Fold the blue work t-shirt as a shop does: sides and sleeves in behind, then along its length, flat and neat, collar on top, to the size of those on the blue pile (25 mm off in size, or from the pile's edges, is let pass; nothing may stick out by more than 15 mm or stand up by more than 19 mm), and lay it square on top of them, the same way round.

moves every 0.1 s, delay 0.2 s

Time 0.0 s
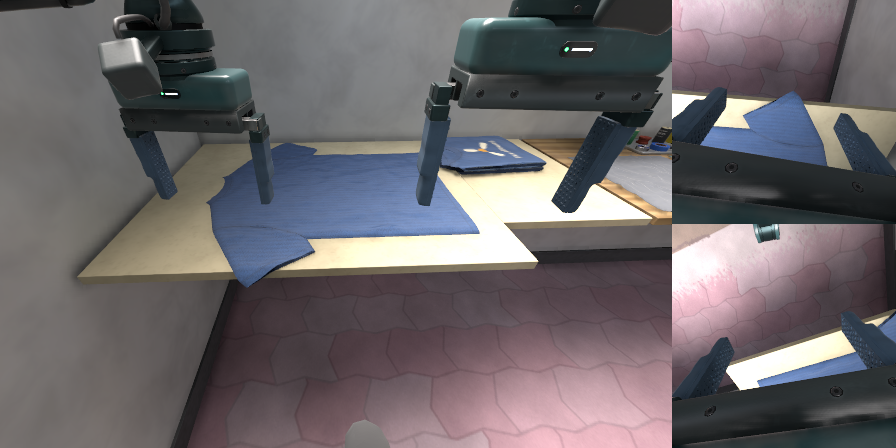C537 R532535301499600500400499509110e599495268 L463545319500600500400500508110e397502284 E505537

hold
B502498501
B506493504
B512486509
B517479513
B522474516
B526470518
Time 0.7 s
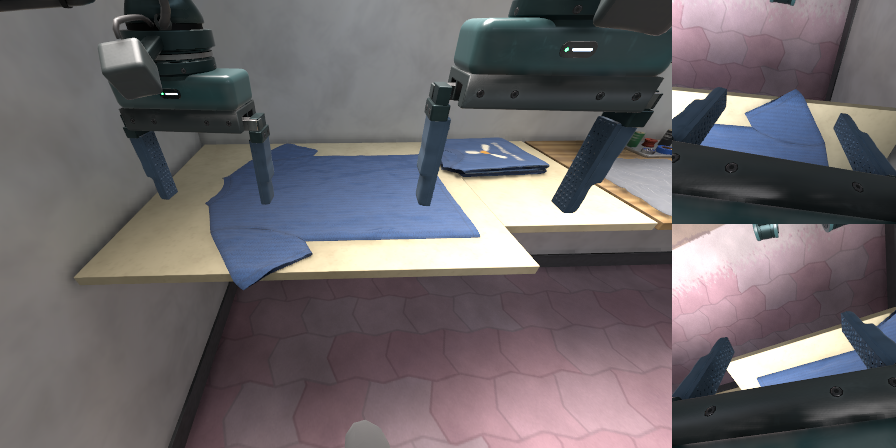C537 R532535301499600500400499509110e599495267 L463545319500600500400500508110e397502284 E505537

B529467520
B529466520
B528467520
B526470518
B523474516
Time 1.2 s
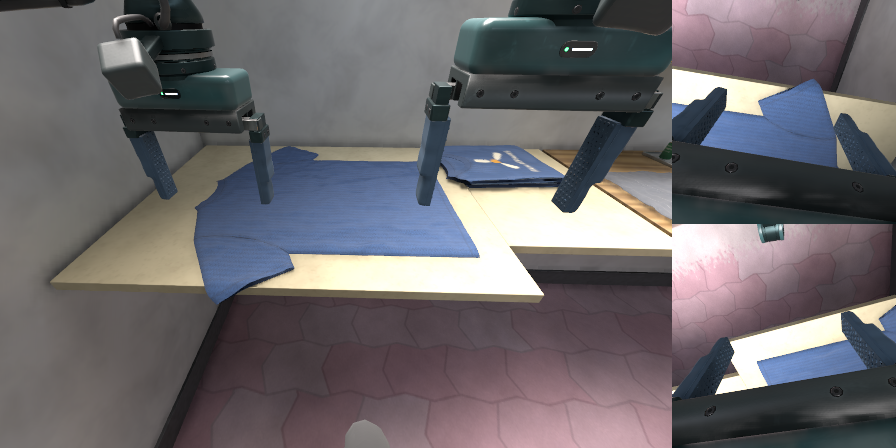C537 R532535301499600500400499509110e598495266 L463545319500600500400500508110e396502284 E505537

B518479513
B512485510
B506492505
hold
hold
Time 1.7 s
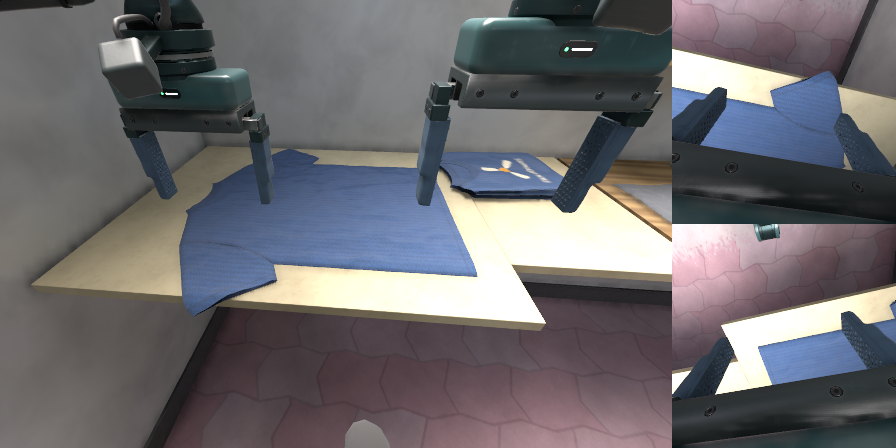C537 R532535301499600500400499509110e599495268 L463545319500600500400500508110e397502284 E505537

hold
hold
hold
R501501501500501500500 L499501500500499500500
R502503502500502500497 L498503501500498500497
R503507505500505500500 L497505502500495500500
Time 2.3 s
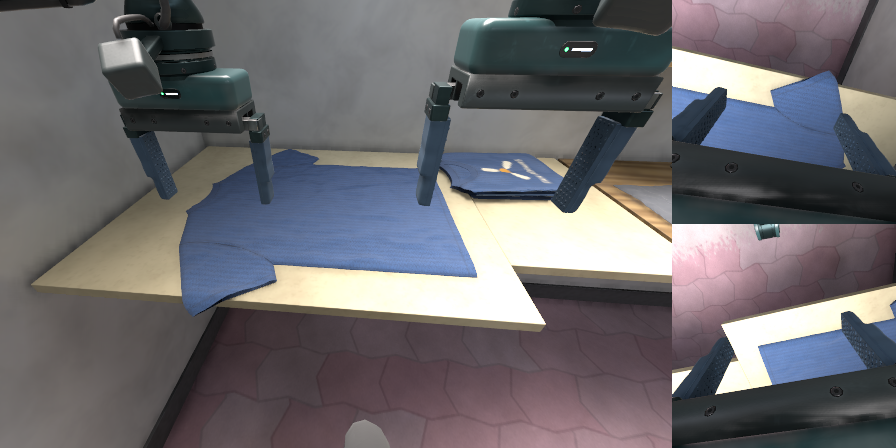C537 R532535301499600500400499509110e599495268 L463545319500600500400500508110e397502284 E505537

R504510507500507500495 L496508503500493500497
R506513510500509500500 L494511504500491500500
R508515512500511500495 L493513505500488500495
R510519515500514500500 L491516506500486500500
R511522517500517500495 L489518507500484500494
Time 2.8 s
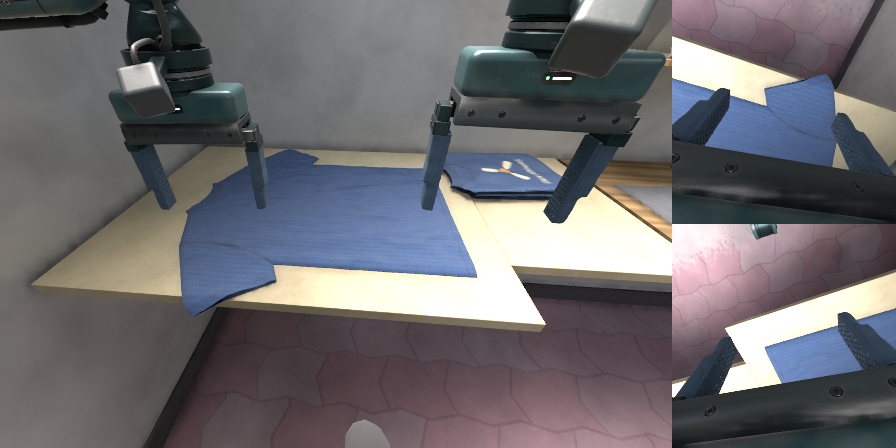C537 R535540305499600500402499521100e601497269 L460549320500600500400500496100e396503284 E505537

R512524519500518500500e504506502 L488520508500482500500
R512524520500518500494e503505502 L488520508500481500495
R513525519500518500500 L488520508500481500500
R513525519500519500495 L488520508500482500495e494505497
R513525520500519500500 L488521508500482500500e494505497
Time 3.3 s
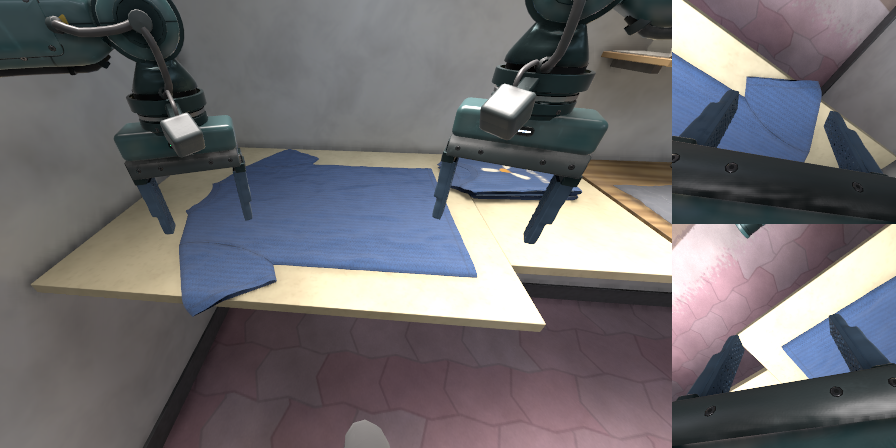C537 R541552314499600500414500550088e603500271 L454559324500600500407500464088e392507284 E505537

R512525520501518499495 L488520508500481500494e494506498
R512525519501518499500 L487520508500481500500
R512525519500519500494 L487521508500481500495
R513525519500519500500 L488521508500482500500
R513525520500518500495 L488520508500482500495
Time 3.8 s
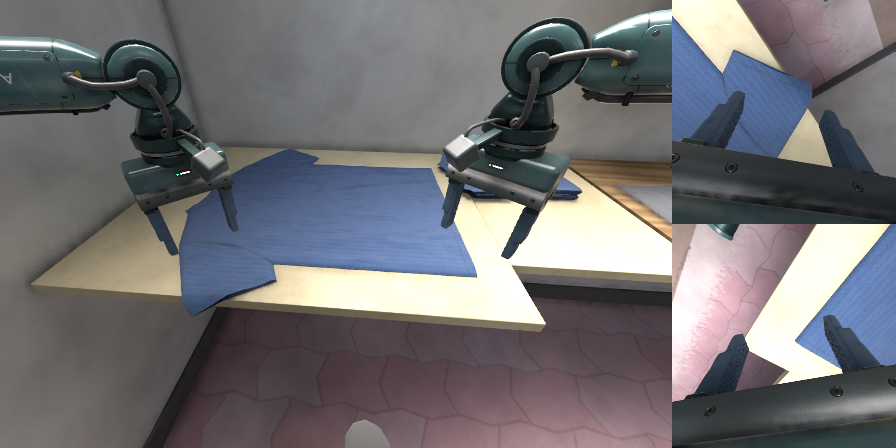C537 R547565325500600500436500577074e604505274 L447570328500600500424500435073e389511283 E505537

R512524519500518500500 L488520508500481500500
R512525520501519500495e496506509 L488521508500481500494
R513525520501519499500 L488521509500482500500e494515502
R512524519500518499495 L488520508501482500495e493519502
R512524518500517500500 L488520508500482500500e494515501
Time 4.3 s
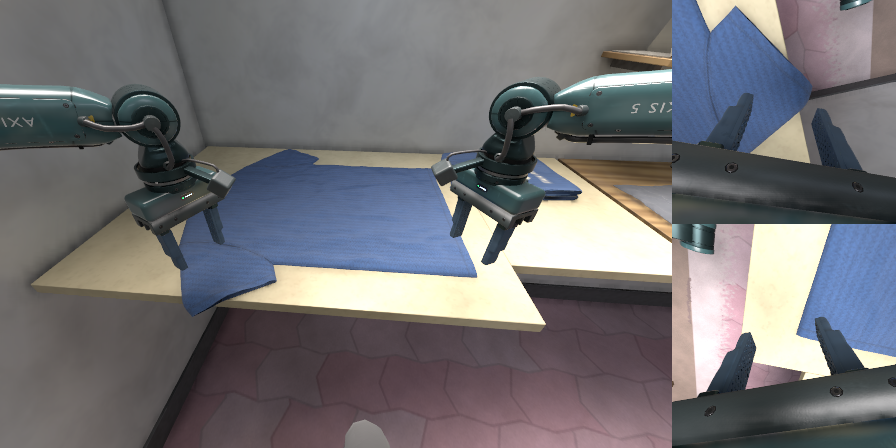C537 R554579336500600500467500594062e603510279 L441582333500600500451500413061e386516283 E505537

R512523518501517500496e499515510 L489518507500483500497
R511520516501515500500 L490517507500485500500
R508518514500513500500 L492515506500487500500
R506513511500510500500 L493512504500489500500
R506511508500508500500e500510505 L495508503501492500497e497507500
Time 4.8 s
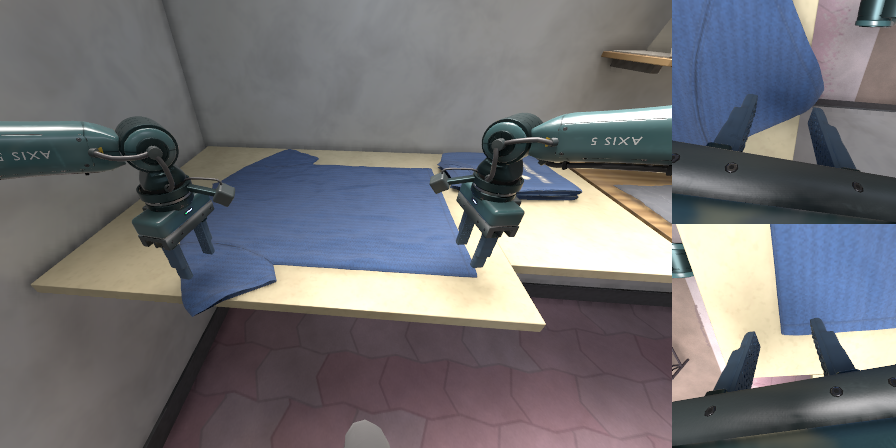C537 R560591345500600500497500600053e601516284 L435592336500600500480500402053e384522284 E505537

R504507506501506500500e501508503 L497505502500495500500e498506500
R503505504500503500497 L498504502500497500500
R501501501500501500500
R500500500
hold
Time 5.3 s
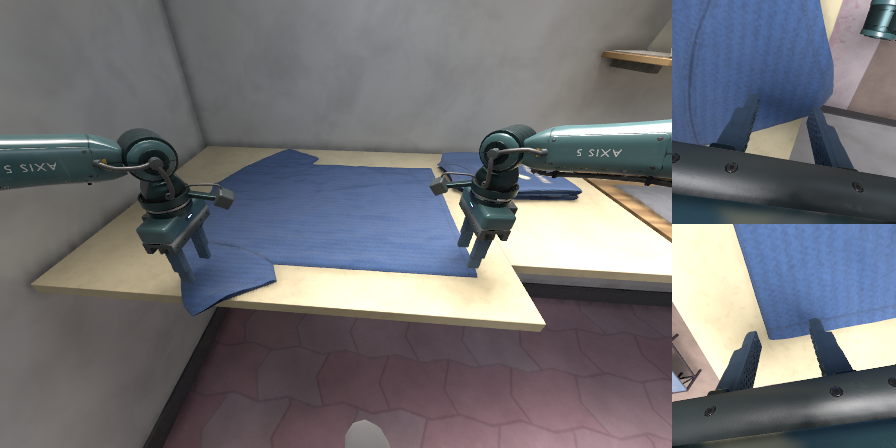C537 R562595349500600500508500600050e600520287 L433595338500600500492500400050e383525284 E505537

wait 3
R500502501 L500502500
R501505502 L500505500500500500497
R501508503 L500508501
R502510503500500500497 L500510502
R502511504 L500511502500499500500
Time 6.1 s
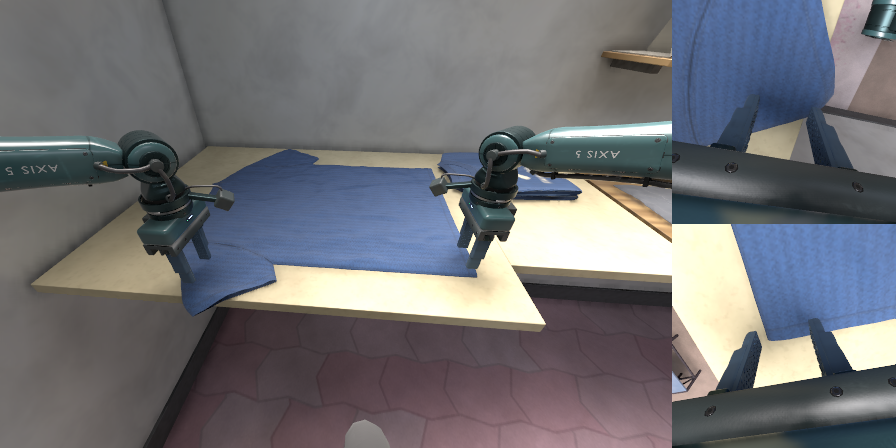C537 R562596349500600500508500600050e600521287 L433596338500600500491500400047e383525284 E505537

R502511504 L500510501
R502508503 L500508501
R501505502 L500506501
R500503501 L500503501
hold
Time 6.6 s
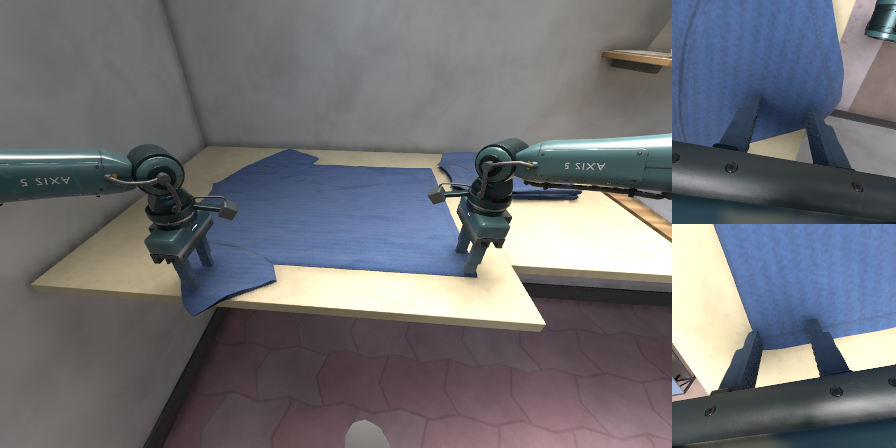C537 R563601351500600500508500600047e600524289 L433601339500600500492500400047e384527286 E505537

hold
L500500500
hold
R500502500 L500502500
R500503500 L500503500
R500504500 L500503500
R500503500500500499497 L500503500
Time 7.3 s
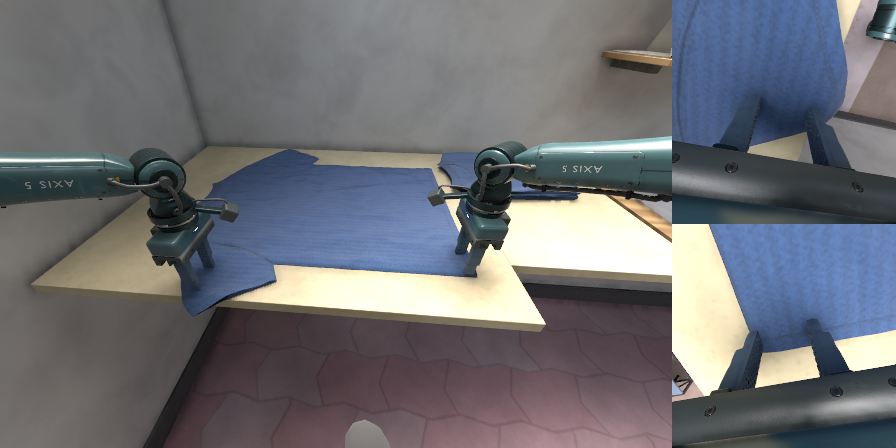C537 R563603351500600500508500600047e599525289 L433603339500600500492500400047e384527286 E505537

R500503500 L500504500
R500503500500500500500 L500504500
R500504499 L500503500
L500503500
L500504501500500500497
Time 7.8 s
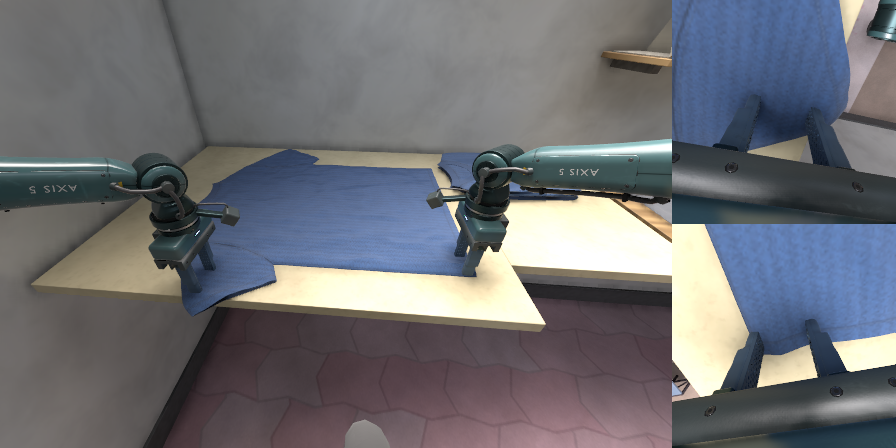C537 R563604352500600500508500600044e599525289 L433604339500600500492500400047e384528286 E505537

R500503499499500500503 L500504501
L500504500
R500504499
hold
L500503500
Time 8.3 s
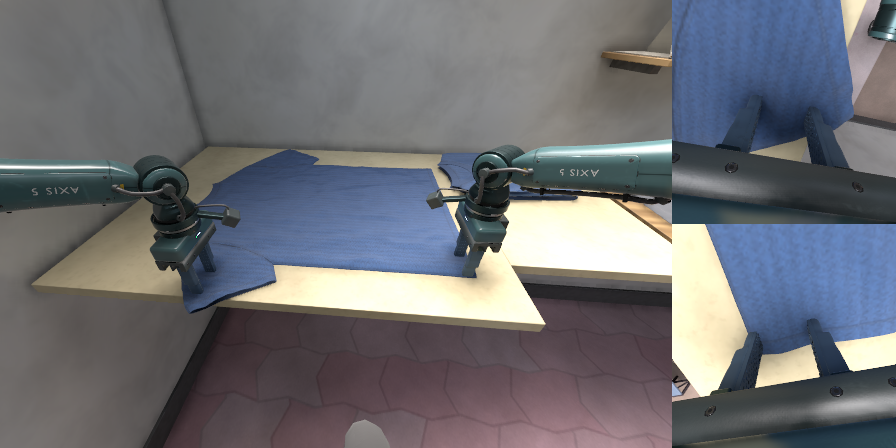C537 R563604352500600501508499600047e599525289 L433605339500600500492500400044e384528287 E505537

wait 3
R500504500499500500493 L500504500499500500496
hold
R500504499499500500490 L500503500
hold
R501504499499500500504 L500503499500500500494
L500504499
hold
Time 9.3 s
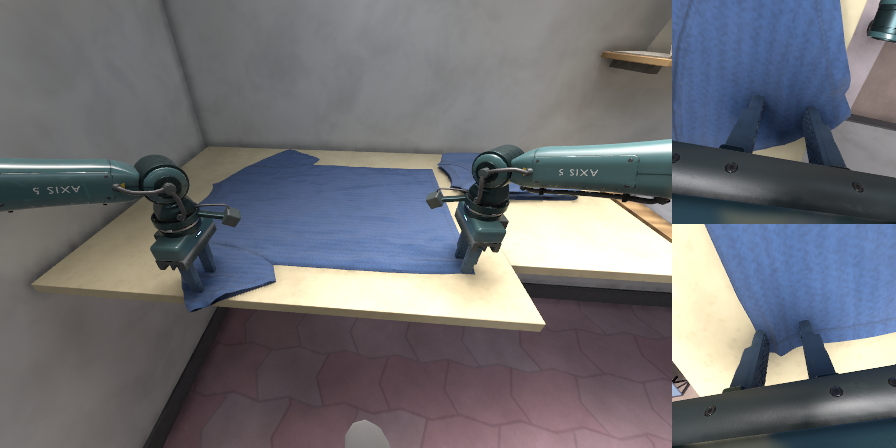C537 R563604352500600501508499600032e599525289 L433605339500600500492500400040e384528287 E505537

hold
R501504499499500500494 L499503500499500500495
hold
L500504500
hold
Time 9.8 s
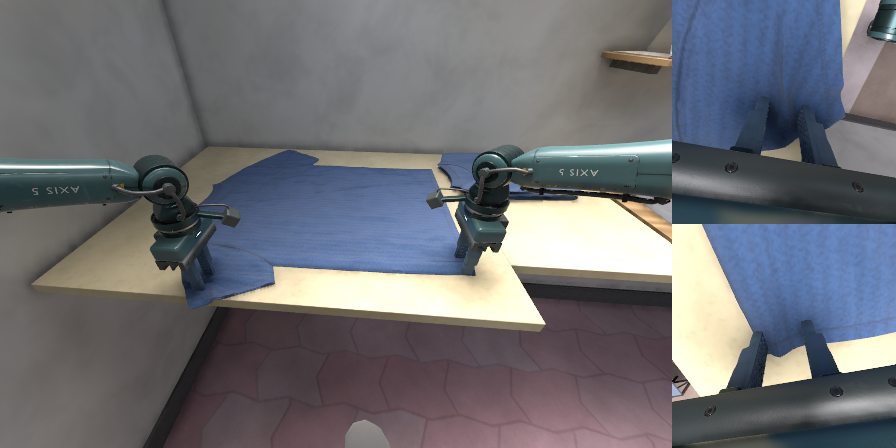C537 R563604352500600501508499600032e599525289 L433605339500600500492500400030e384529287 E505537

R500504499499500500495 L500504500500500501495
hold
L499503499
hold
R501504499499500500494 L500504499499500500495
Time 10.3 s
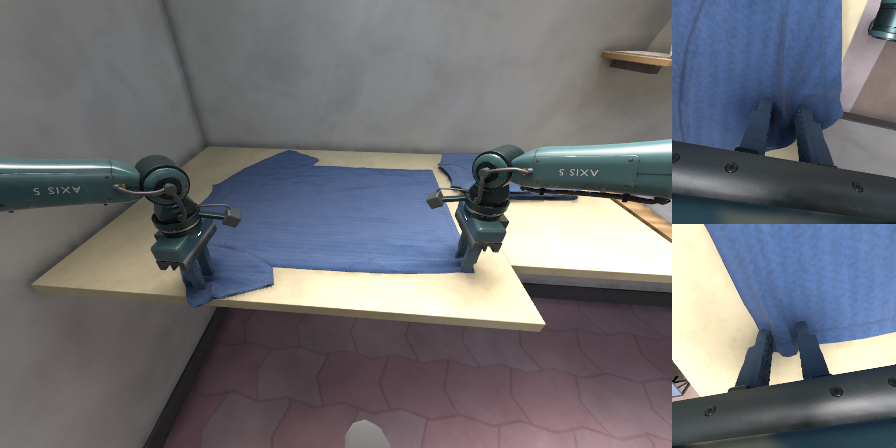C537 R563604352500600501508499600026e599525289 L433605339500600500492500400025e384528287 E505537

hold
hold
L499504500500500500500
R500504499499500500495 L499504500500500500494
hold
L500503499
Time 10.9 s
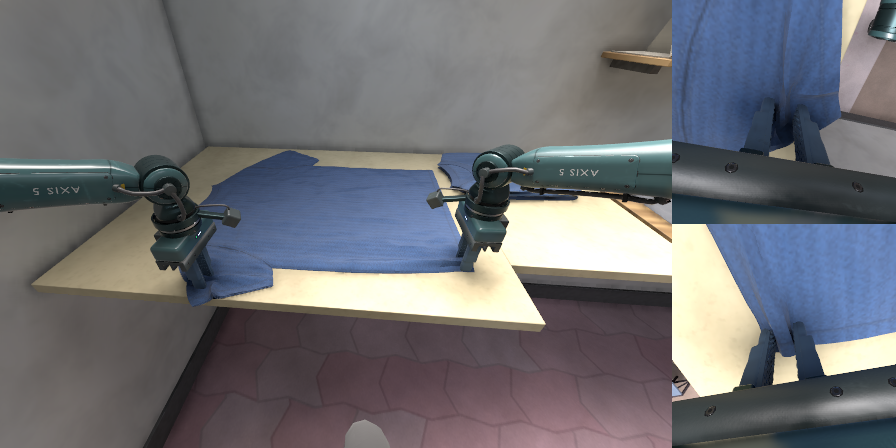C537 R563604352500600501508499600016e599525289 L433605339500600500492500400016e384529287 E505537

hold
R500504499499500500495 L500504500499500500495
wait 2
L500503500500500500500
R501504499500500500496 L500504500500500500497
hold
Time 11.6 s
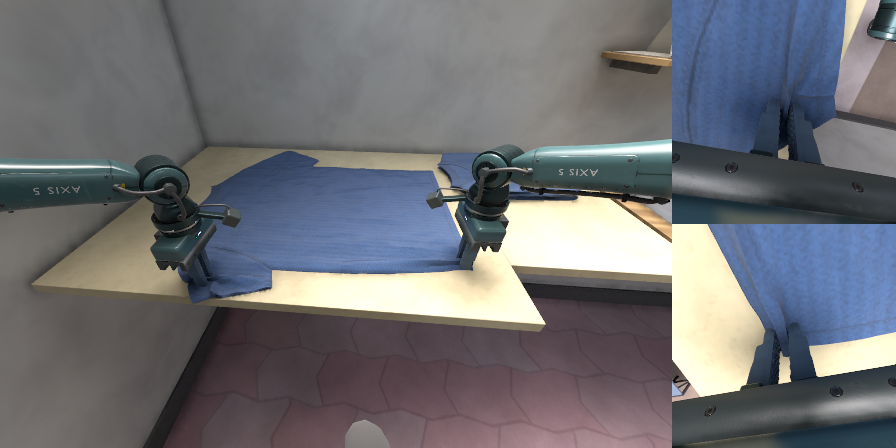C537 R563604352500600500508500600011e599525290 L433605339500600500492500400010e384529287 E505537

hold
R501504500499500500500 L499504499499500500503
L499503499499500500495
hold
L500504500
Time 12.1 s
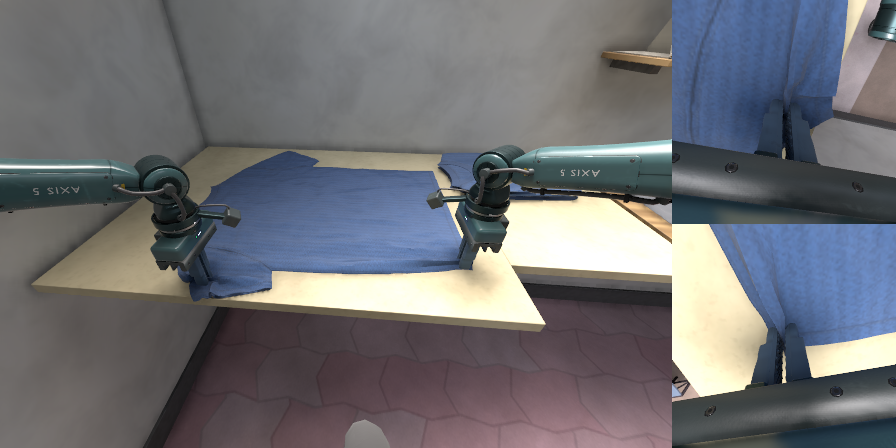C537 R563604352500600501508499600006e599525289 L433605339500600500492500400005e384529287 E505537

hold
hold
L499504499
hold
hold
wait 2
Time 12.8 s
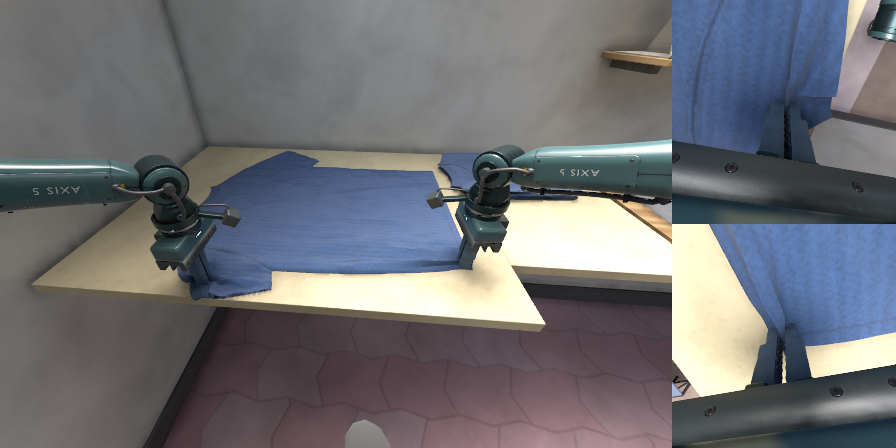C537 R563604352500600501508499600006e599525289 L433605339500600500492500400003e384529287 E505537

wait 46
R501503499 L499503499
R501501498 L499502498
R501499496499500500500 L499499496
R501496494 L499496493
R500496492 L499496491
R499498489 L499498490
R499499487 L498500488e492507492
R499499486e509501493 L498500486e490509491
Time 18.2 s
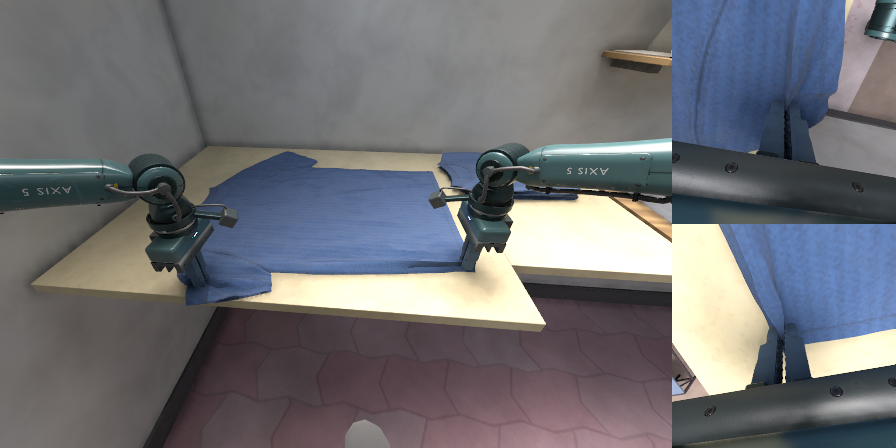C537 R564602349500600500508500600005e601524288 L433604337500600500492500400003e383528285 E505537

R498500485e511505493 L498500485
R498501485 L499500485
R499500484 L499500484
R499499484 L498500483
R498500483 L498500482
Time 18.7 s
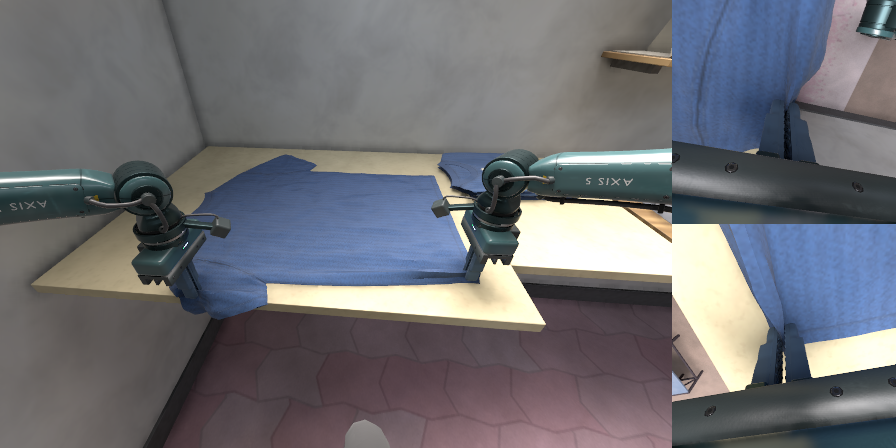C537 R563603341500600500508500600005e606525284 L432604329500600500492500400003e378531280 E505537

R498500482 L498500482
R499500482 L498500482
R498500481 L498500481
R498500480 L499501480
R498500479 L498501479
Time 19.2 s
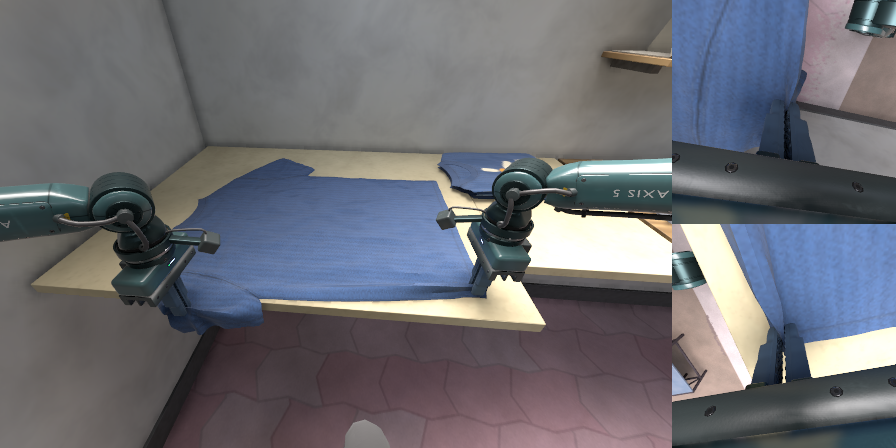C537 R562602332500600500508500600005e610523279 L431603320500600500492500400003e374534274 E505537

R498500480 L498500480
R498500481 L498500481
R499500485 L499500484
R499500488 L499500487
R499500492e505505496 L499500491
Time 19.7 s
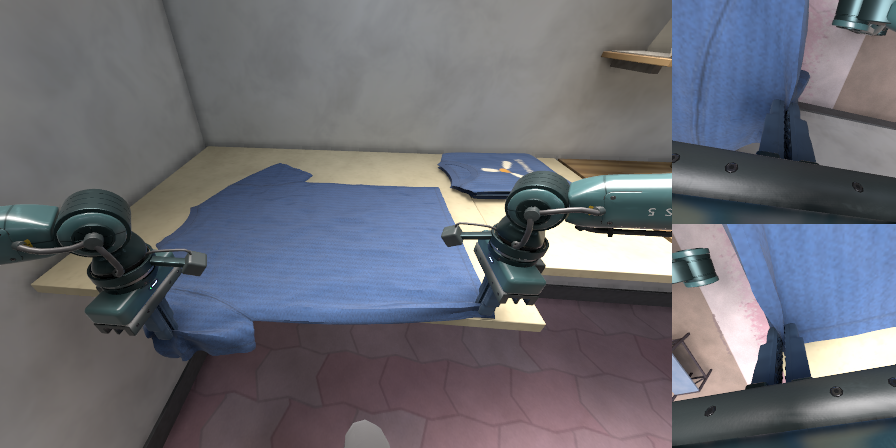C537 R561602322500600500508500600005e614523274 L430604309500600500492500400003e370537266 E505537

R500500495e505508497 L499500495
R500500498 L500500498
R500500499
hold
hold
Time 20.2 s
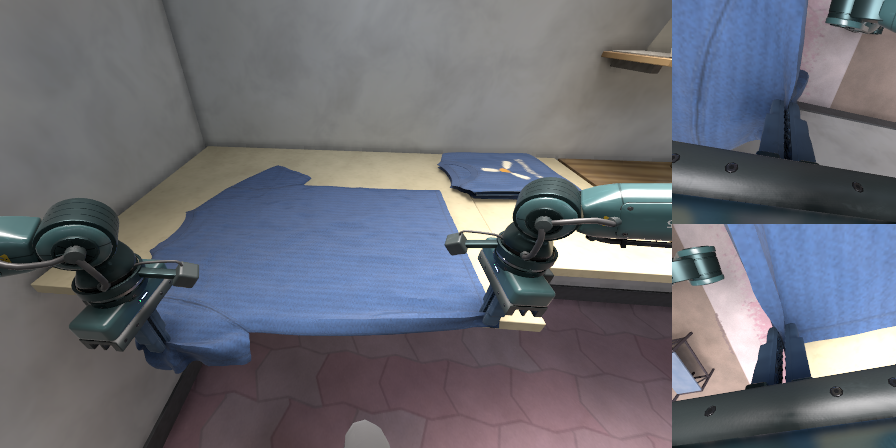C537 R561602318500600500508500600005e617525272 L430604305500600500492500400003e369538263 E505537

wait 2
R500500500500499501500 L500498500500501501500
R500499500 L500496500
R500497500501500500500 L500492500
R500495501 L500488501
R500494501500500500500 L500483502
R500493502 L500479505
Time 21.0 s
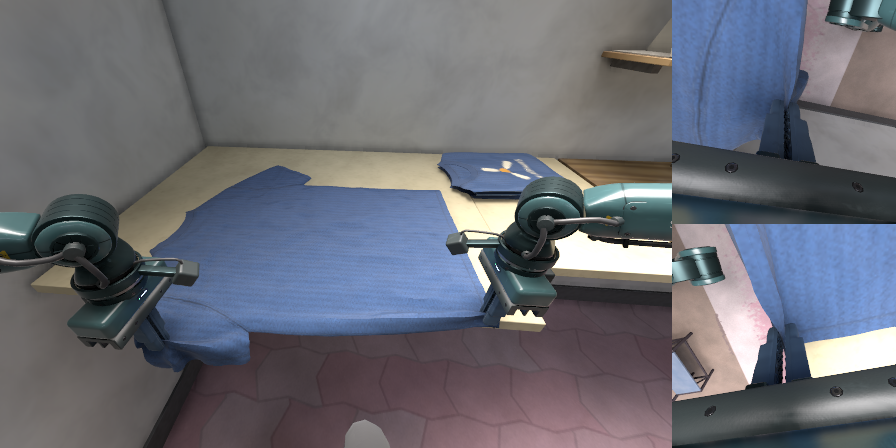C537 R561602318500600500508500600005e617525271 L430602305499600500491500400003e369538263 E505537

R500491503 L501475509e502490504
R500489505 L501472512e503487506
R501489506 L502471516e506485510
R501490508 L502472519e508484512
R501491509 L502474523
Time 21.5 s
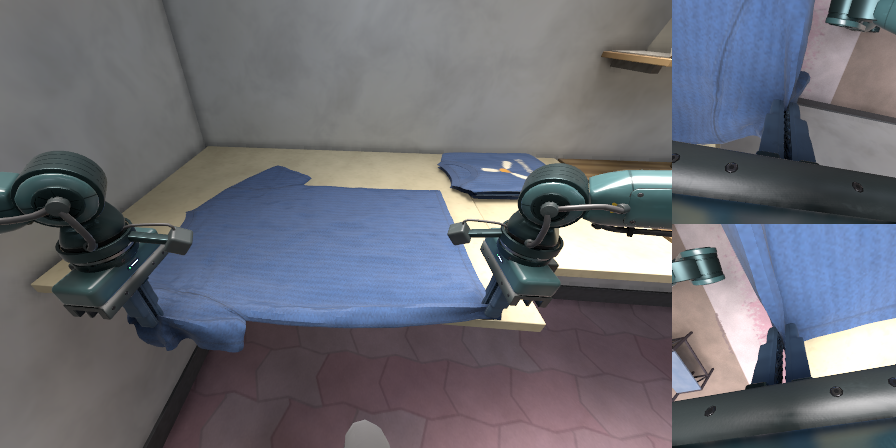C537 R561597319500600500508500600005e617523271 L430590309499600500492500400003e370534265 E505537

R501491510 L503476526
R501492511 L503479529
R501493512 L503482531
R501494512 L503485533
R502495513 L503488535e516488519
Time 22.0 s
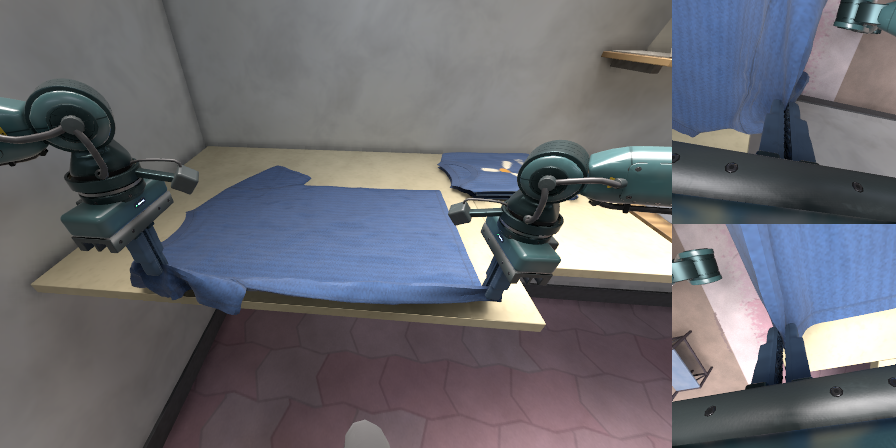C537 R561592324500600500508500600005e615522273 L431576322499600499492499400003e376526273 E505537

R502496514 L504491536e518488520
R501498514 L504494537e519490520
R501499514 L503498537501500500500e520494521
R501500514 L503501537e520498521
R501501514 L504505537e521500521
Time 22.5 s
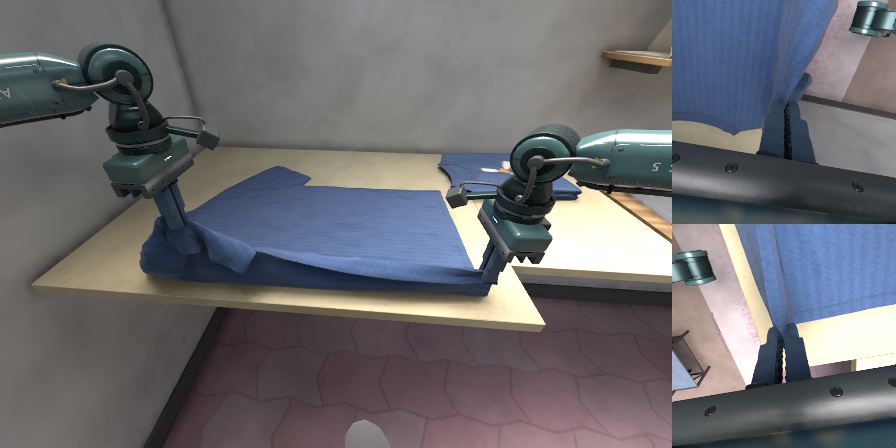C537 R562590331499600500508500600005e612521276 L433570340499600499492499400003e385520284 E505537

R502502513 L504508536e522501521
R502504513 L503512534
R501505512 L503515532
R501506511 L503518530
R501507510 L503520527
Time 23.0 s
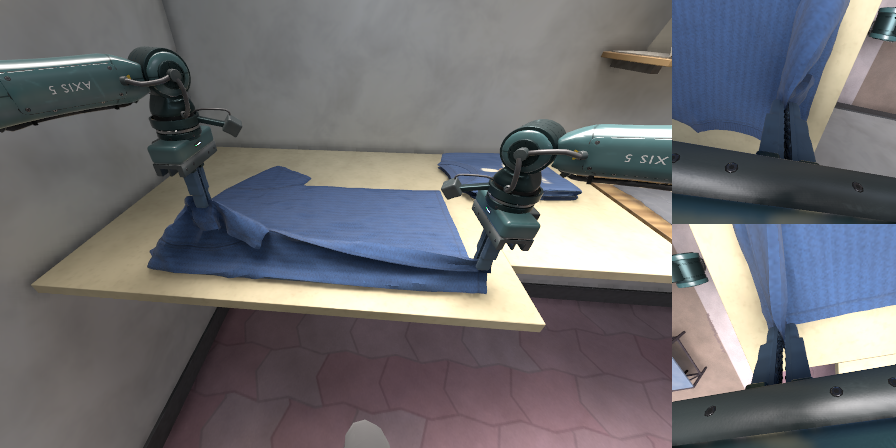C537 R563591338499600500508500600005e609522280 L435574359499600499492499400003e397520296 E505537

R501508509 L502523524
R501509508 L502525522
R501509507 L502527518
R501509506 L502527514
R500509503 L501525510
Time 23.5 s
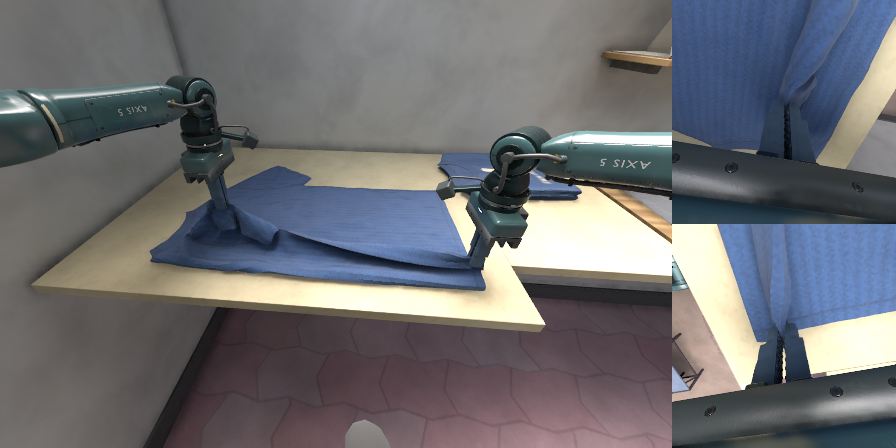C537 R563595343499600500508500600005e607525283 L436585373499600499492499400003e407527305 E505537

R500508502 L501522507
R500506501 L500518504
R500505501 L500514502
R500504500 L500510500
L500506500
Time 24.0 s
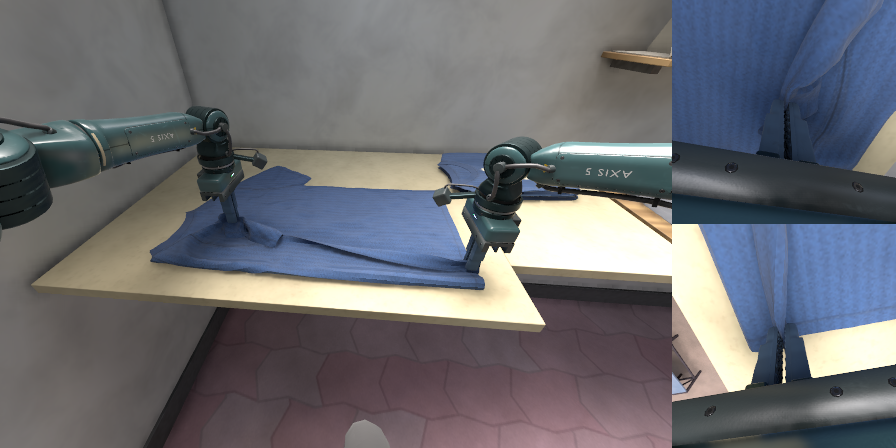C537 R563599345499600500508500600005e605527285 L436598378499600500492500400003e412534308 E505537

hold
L500501500
hold
hold
L500496498
R500500499 L499492496
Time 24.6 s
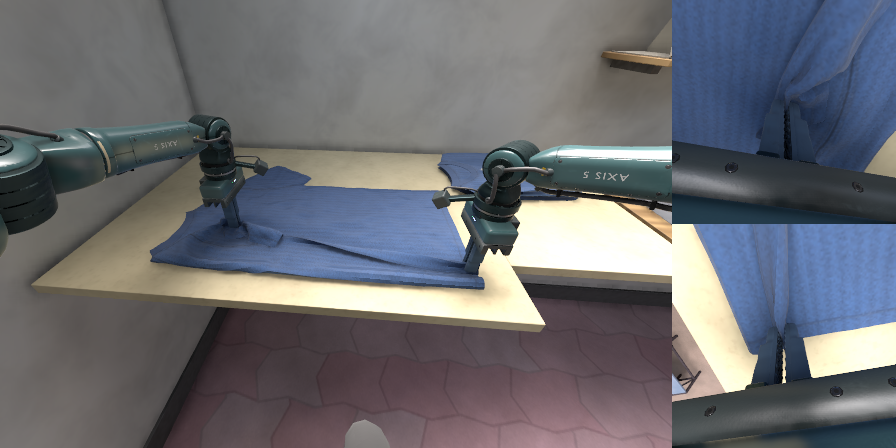C537 R563600345499600500508500600005e605527285 L436601379499600500492500400003e412535309 E505537

R499499498 L498485493500500499500
R499498498 L498478490
R499497498 L497473485e485481488
R499497497 L496470481
R499497497 L496471477
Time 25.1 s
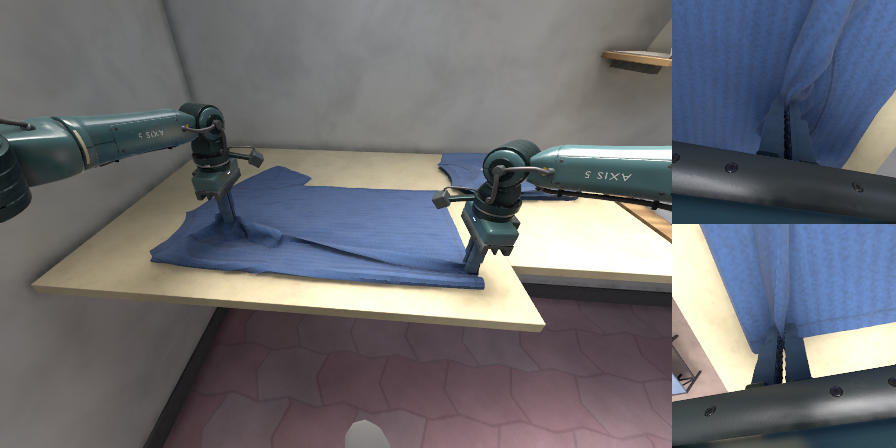C537 R563599345499600500508500600005e606527285 L436593375500600500491500400003e409532306 E505537

R499497497 L495473475
R499497496 L495475472
R499497496500501499500 L495476469
R499497497 L494481467
R499498497 L494488466
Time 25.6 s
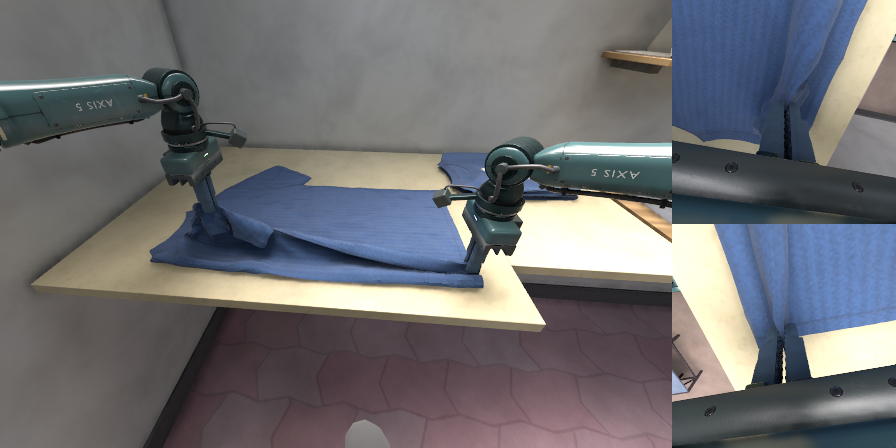C537 R562598343499600500508500600005e606526284 L434579362500600500491500400003e398523298 E505537

R499498497 L495495465
R499497497 L495499464
R499497497 L495501468e482500479
R499498498 L497502473e486501483
R499499499 L498502481
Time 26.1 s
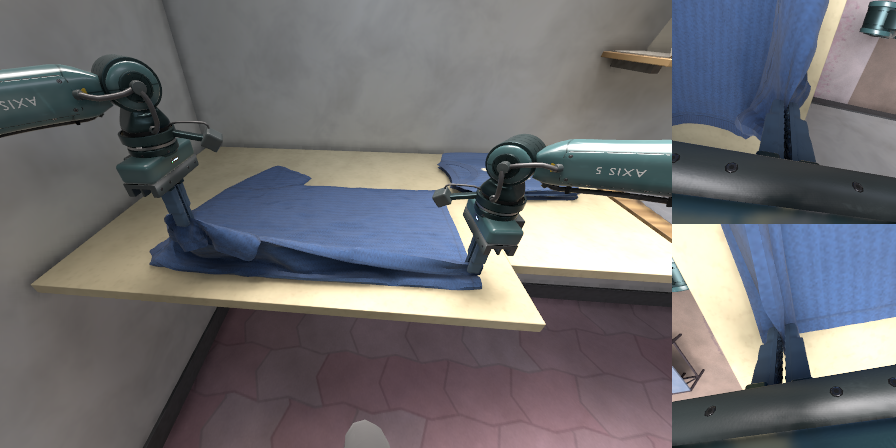C537 R562596341500600500508500600005e607525283 L431574343500600500491500400003e386522286 E505537

L498501489
L499500495
R500500499
hold
hold
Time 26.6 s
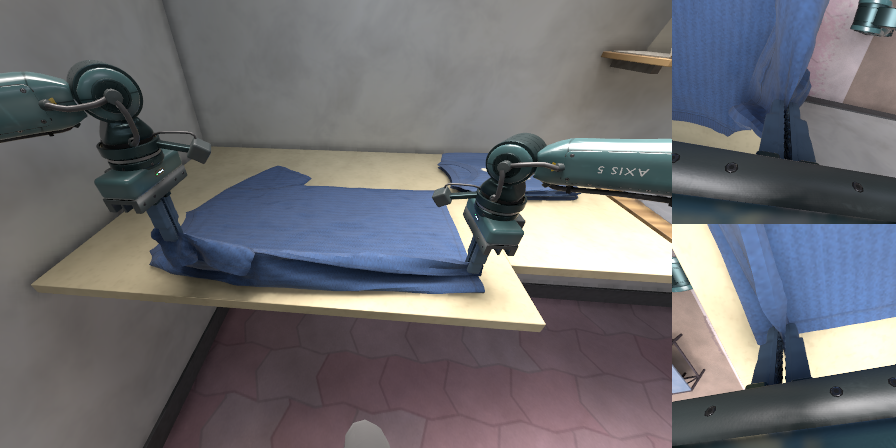C537 R561596341500600500508500600005e607525283 L430575336500600500492500400003e381523280 E505537

L500500503
R500500501 L501500506
R500501501 L501501512
R500502501 L502501517
R500502502e498498501 L502502523
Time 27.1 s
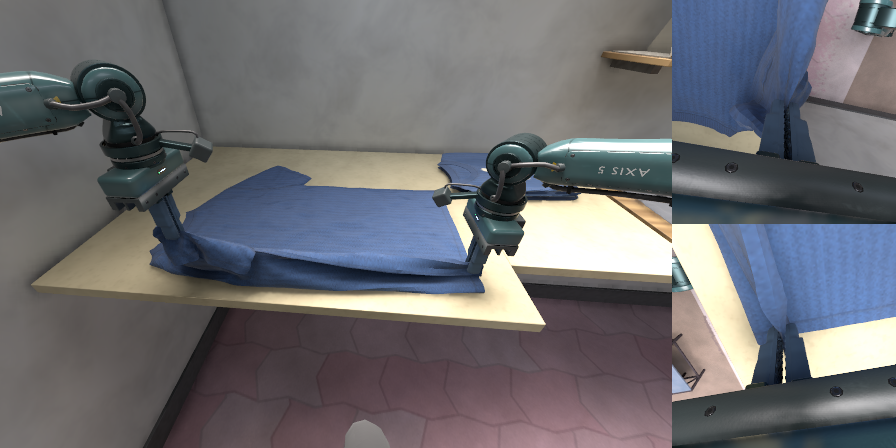C537 R561596341500600500508500600005e607525283 L430575338500600500491500400003e381523281 E505537

R501503502e497498502 L502503526
R500502502 L502505528
R500503502 L503507527501499500500
R500503503 L503510527
R501503502 L502514527
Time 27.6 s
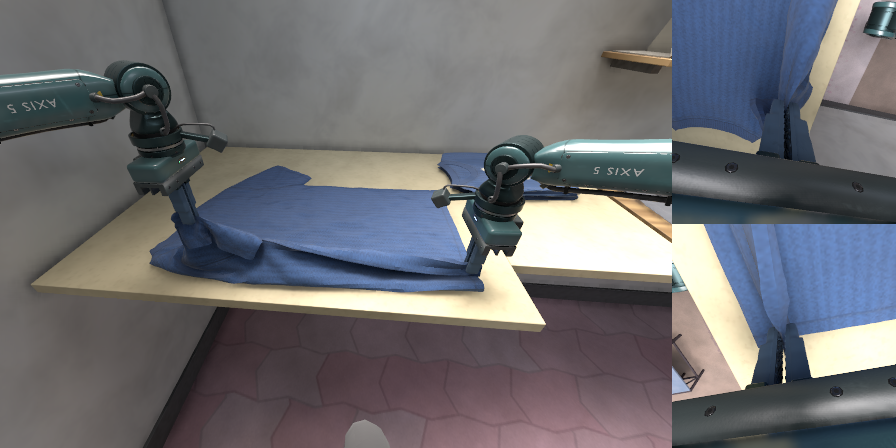C537 R561597342500600500508500600005e606524283 L431577351500600499492500400003e388522288 E505537

R501502502 L502518525
R501502502 L502520523e516505515
R500503502 L502522520
R500503502 L502522518
R500503502 L501524515
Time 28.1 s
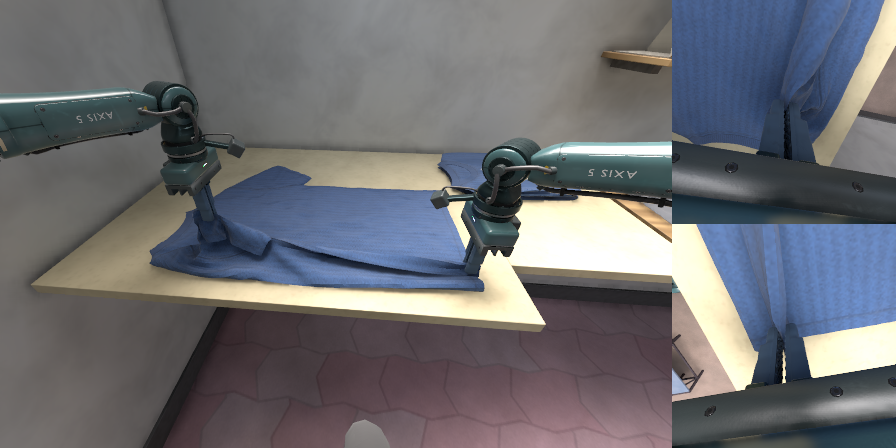C537 R562599343500600500508500600005e606525284 L432585364500600500492500400003e396525297 E505537

R500502502 L501524514
R500502502 L501522510
R500502502 L501518508
L500513505
L500508503
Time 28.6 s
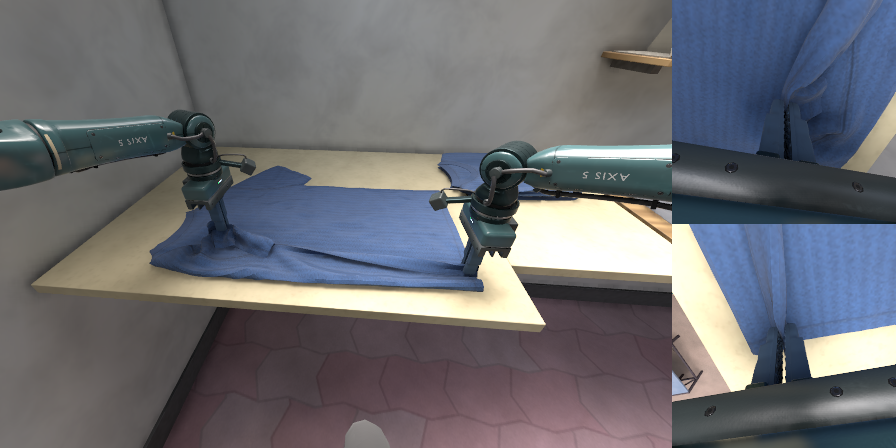C537 R562600344500600500508500600005e605526285 L433598371500600500492500400003e403531303 E505537

hold
L500501500
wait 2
R501501500 L501501502
R501502500500499500500 L501503504
R501504500 L502504506500501500500
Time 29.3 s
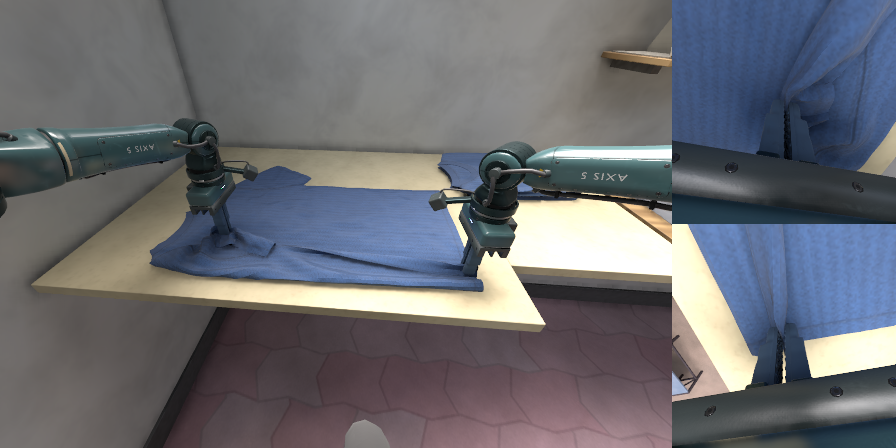C537 R562600344500600500508500600005e605526285 L433601372500600500492500400003e404533304 E505537

R501504500500500500510 L502503506500501500511
R501502502 L502502506
R501501504500500500520 L501501507500500500518
R501500506 L500500507
R501500507500500500516 L500499507500500500517
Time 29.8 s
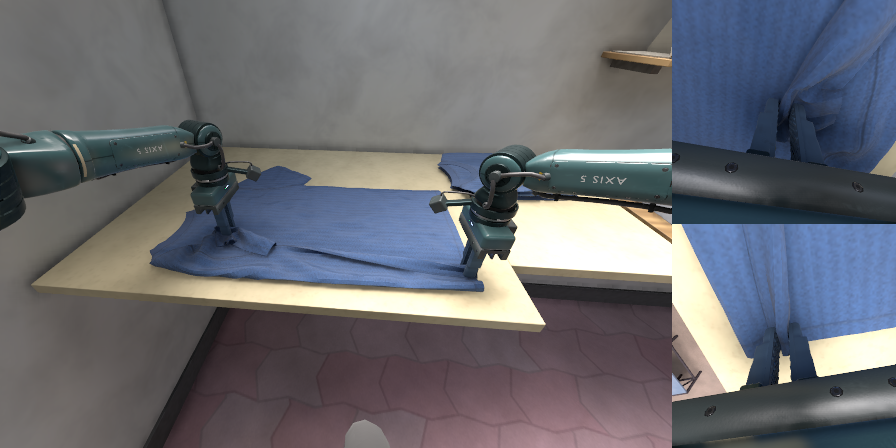C537 R562601344500600500508500600015e605527285 L434602375500600500491500400014e407534306 E505537

R501500508 L501500508
R500500508 L501500508
hold
L501500501
hold
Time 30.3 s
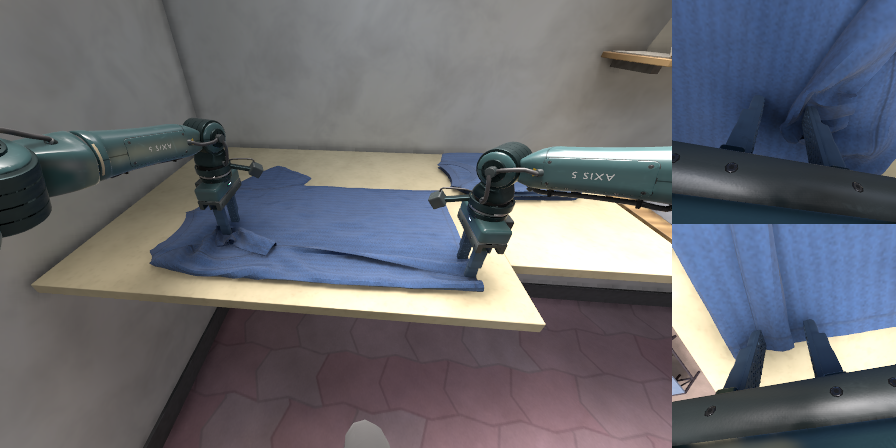C537 R563602348500600500508500600040e603528287 L434602379500600500491500400040e411536308 E505537

hold
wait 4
R501501502 L499498500
R501502503 L499497500
R500502506 L500494500
R501501509 L500491500
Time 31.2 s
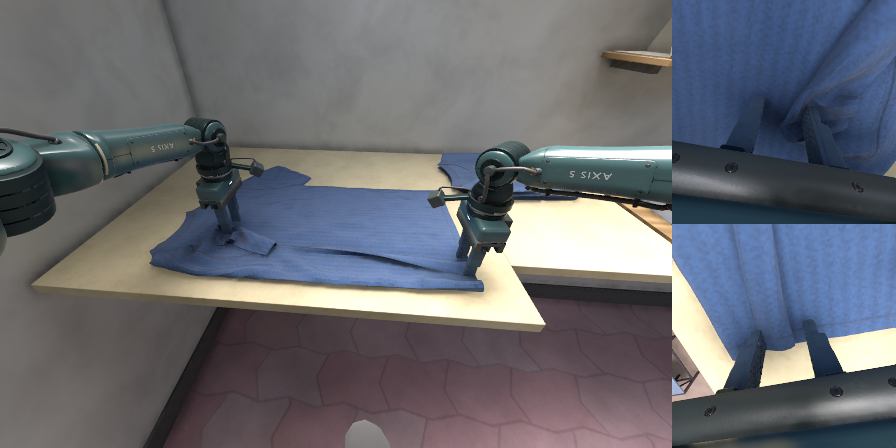C537 R563602349500600500508500600040e603528287 L434602379500600500491500400040e412536309 E505537

R501500512 L500489500
R501500515 L500488499500499500500
R502500517 L500490499
R502500517 L500493498
R502501516 L501495496
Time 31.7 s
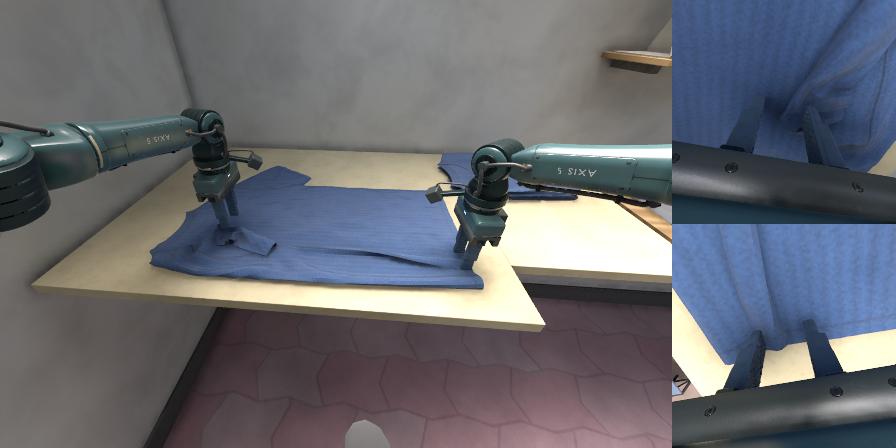C537 R563602354500600500508500600040e600530290 L434597379500600500492500400040e411534308 E505537

R501500515 L501496495
R501499513 L501496492
R501498512500500500500 L501497489
R501494510 L500498487
R501490509 L501499487
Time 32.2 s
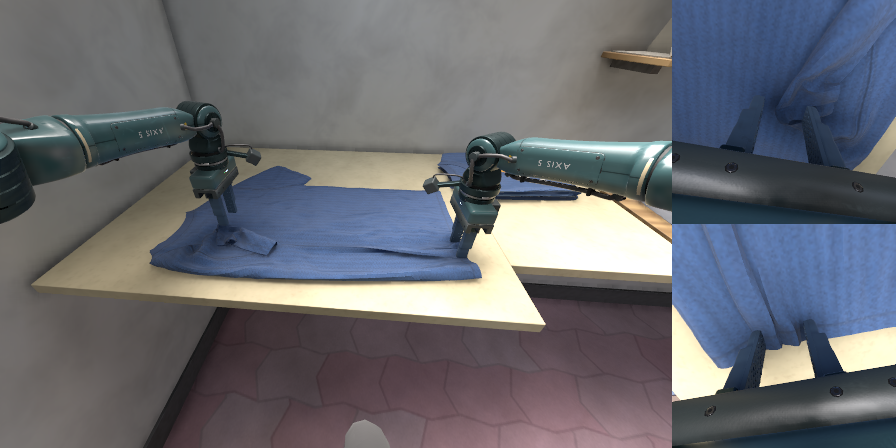C537 R564602362500600500508500600040e594532294 L435594376500600500492500400040e409532307 E505537

R501488507 L501499487
R500488505 L501499488
R500491503 L500500492e495494495
R501494502 L500500495e498494497
Le499498499
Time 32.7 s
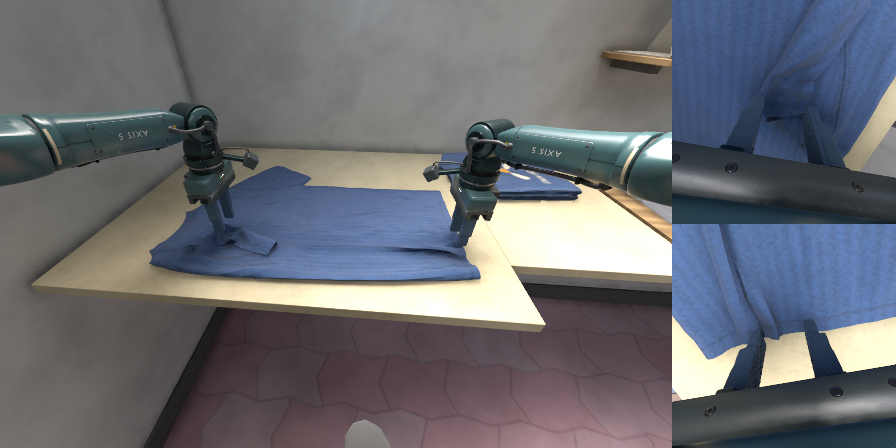C537 R564597366500600500508500600040e590532296 L435594370500600500492500400040e403530303 E505537

hold
hold
hold
hold
R499500497500500500497 L501501500500500500497
R499499493 L501502501
